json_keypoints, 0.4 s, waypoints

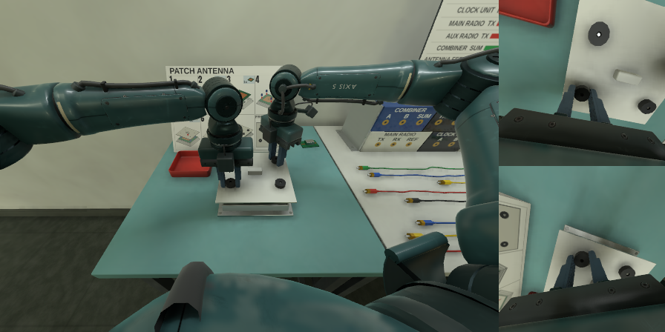R 454 -206 879, 0 -1 -100, -96 -30 0, 26. L 400 -58 878, 0 0 -100, -26 -97 0, 26. Base. Head -16 42. Camera 109 -23 1193, 71 -21 -67, -28 -96 0
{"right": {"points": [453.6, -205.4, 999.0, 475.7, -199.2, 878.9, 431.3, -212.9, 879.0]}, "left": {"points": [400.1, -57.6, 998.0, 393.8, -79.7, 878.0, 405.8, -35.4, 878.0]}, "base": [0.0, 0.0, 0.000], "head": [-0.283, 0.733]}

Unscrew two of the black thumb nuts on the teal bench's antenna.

{"right": {"points": [454.1, -205.6, 998.4, 481.3, -214.6, 878.3, 425.8, -197.6, 878.5]}, "left": {"points": [400.7, -57.6, 998.0, 378.4, -77.2, 878.0, 423.0, -38.4, 877.9]}, "base": [-0.1, 0.1, 0.000], "head": [-0.280, 0.733]}
